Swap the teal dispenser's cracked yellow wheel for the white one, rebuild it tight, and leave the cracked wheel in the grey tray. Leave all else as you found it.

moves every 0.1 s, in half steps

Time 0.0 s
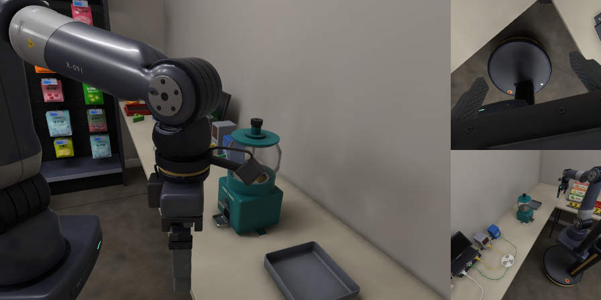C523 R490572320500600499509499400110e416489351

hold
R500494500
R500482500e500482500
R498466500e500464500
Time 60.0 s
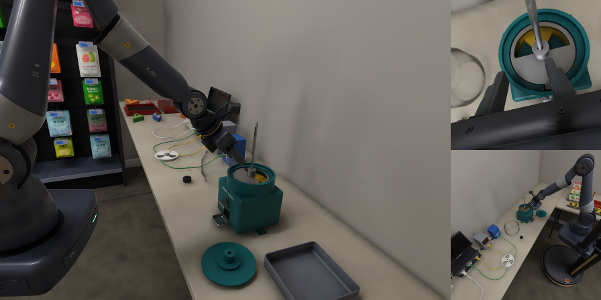C523 R516580421558575530546500411050e431474377

R534508474503508492500
R520504489
R505500495
hold
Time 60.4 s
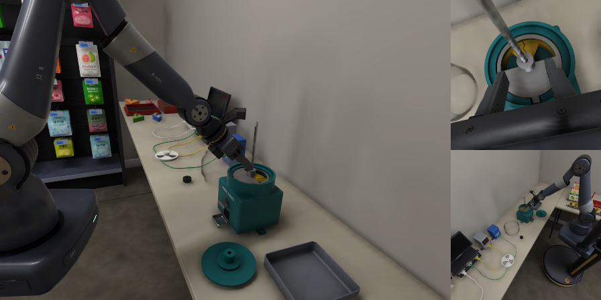C523 R521582418562573529543500409050e434475377

hold
R508508503
R515518508
R521528511
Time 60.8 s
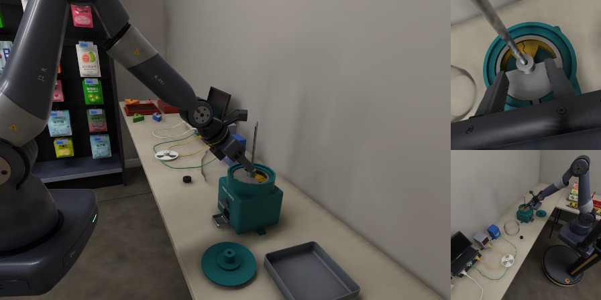C523 R523584419562573529542500409050e437476378

R523528511
R521526509
R517520506
R508510503
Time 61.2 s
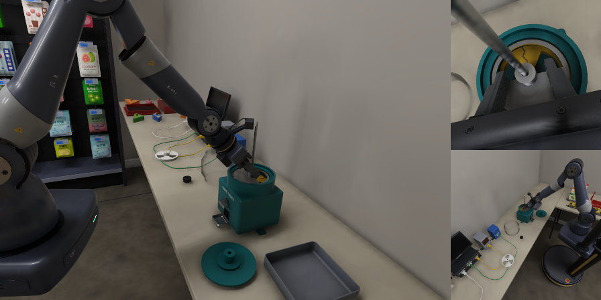C523 R527590421562573529543500410050e443481381

hold
hold
hold
R500498498500500500467
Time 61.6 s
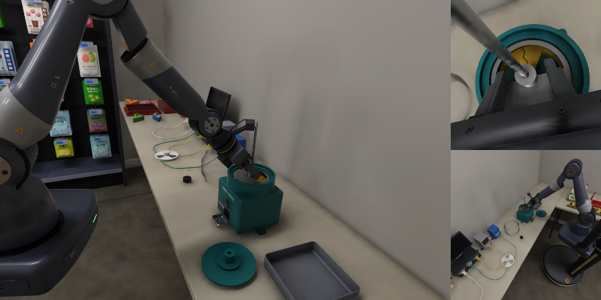C523 R528590421562573529543500410050e443481381

hold
hold
hold
hold
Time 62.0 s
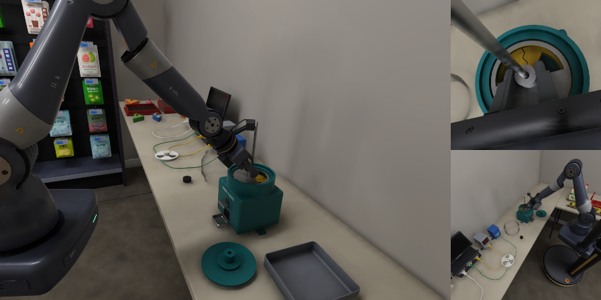C523 R528590421562573529543500410025e443481381

hold
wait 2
R498482498
R498464498
R498440500
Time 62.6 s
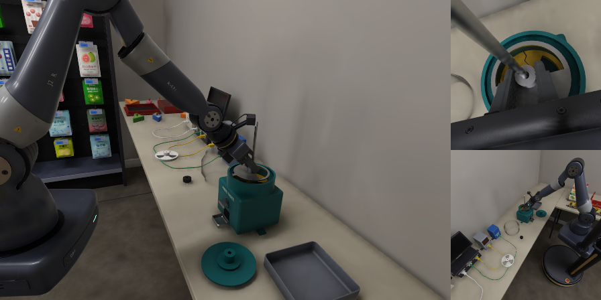C523 R528585421562573529542500409025e441479380

R498426500
R496414497
R498412498
R498412498
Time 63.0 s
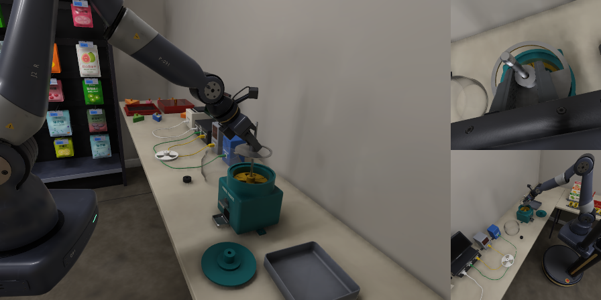C523 R528567421562573529543500409025e431473376

R498412500
R498412500
R498412500500498500500
R492418501
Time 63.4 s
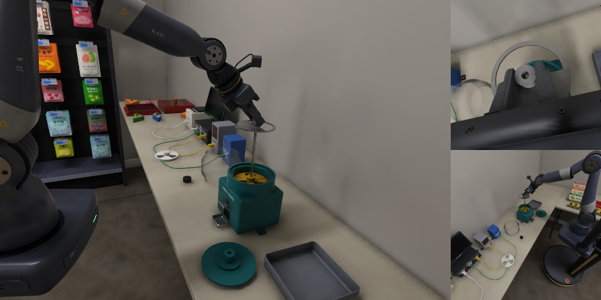C523 R528548421561573529543500410025e423470372

R483430506500498500500
R460460515500494500500
R440492524500490498500
R425526530502486498500
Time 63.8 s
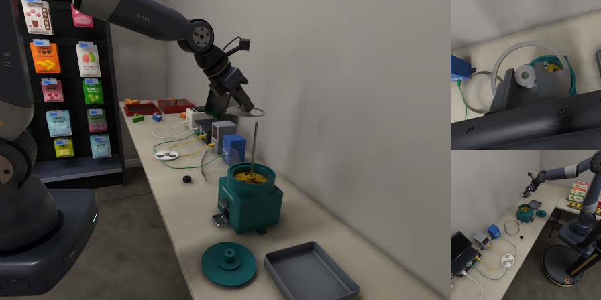C523 R518542426560573533548499412025e415467369

R419550533502484500500
R421566531500484502500
R427572528500486500500
R434580527500486500500
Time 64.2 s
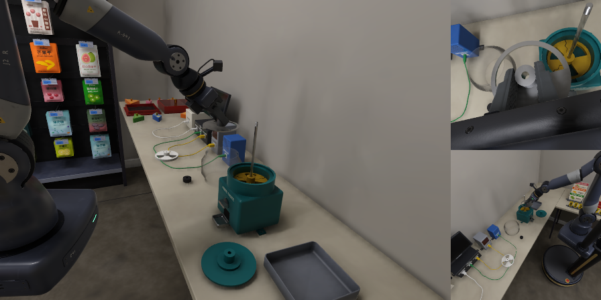C523 R501557433556573539558500418025e411466369

R438584526500486500500
R442588524500488502500
R447590521500488502500
R453592518500490500500
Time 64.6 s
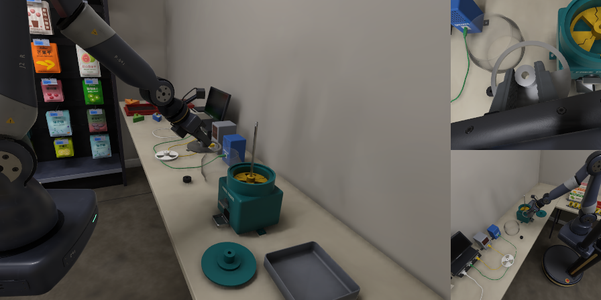C523 R489576438552573544565500424025e416468375

R457594516500490500500
R462596515500492500500
R466602513500492500500
R472602510500494500500
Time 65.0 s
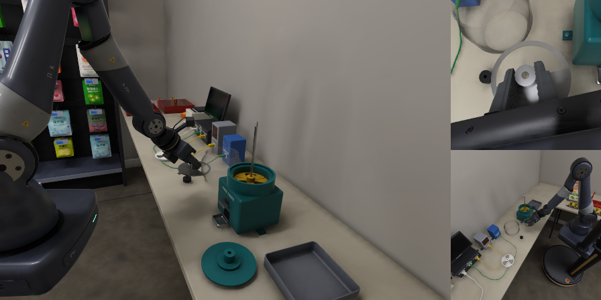C523 R482598442549573547570499428025e428476389

R479602507500494500500
R486598502
R492590501
R494572499
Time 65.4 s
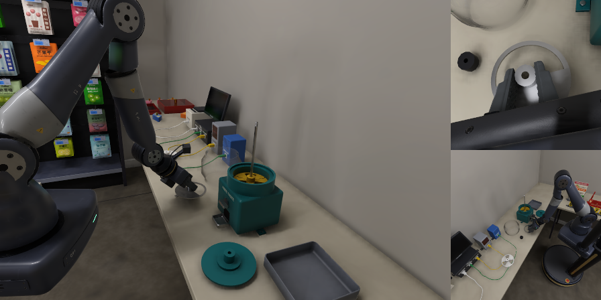C523 R479620443548573548571500430025e441491405

R498550498
R499534496
R498522498
R498508498
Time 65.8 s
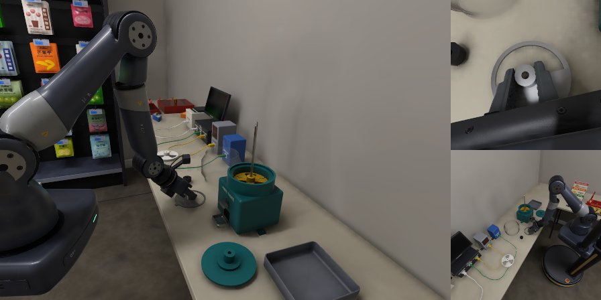C523 R479626443548573548571500430025e446499410

R500500498
hold
hold
R500500498500498500525
hold
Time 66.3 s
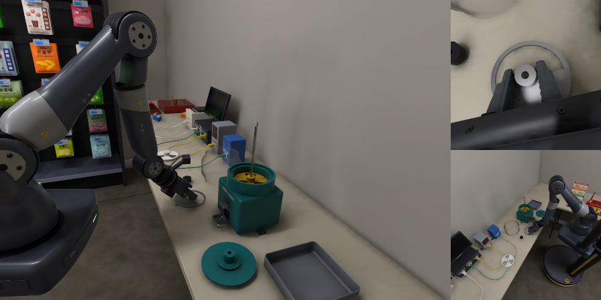C523 R479627443548573549572500430034e446499410

hold
hold
hold
hold
R498486498
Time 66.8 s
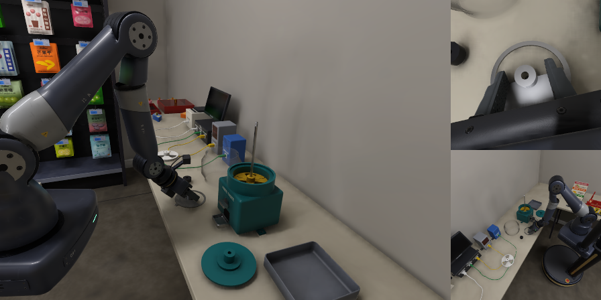C523 R479627443548573549572500430050e446499410

R498468498
R501444496500502500500
R505422493
R516408484500506500500
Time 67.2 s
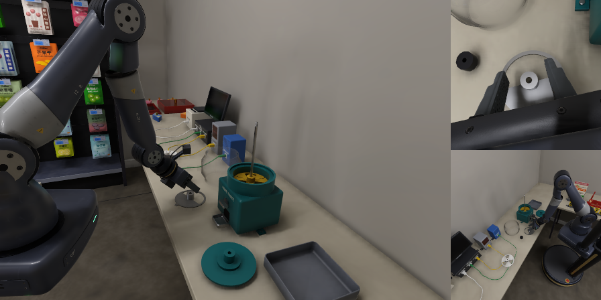C523 R479615442548573548571500429050e440489403

R532404472500510500500
R545410464500514500500
R561416454502518500500
R572426447502520500500
